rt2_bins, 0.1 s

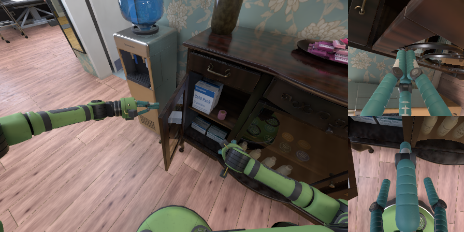R 422 -296 688, 53 -32 -79, -11 -95 31, 70. L 561 45 875, 26 -94 -21, -84 -11 -53, 2. Camera 128 -5 1300, 65 -4 -76, -6 -100 0

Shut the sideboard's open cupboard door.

0 128 128 128 128 128 128 80 124 118 128 128 128 128 254
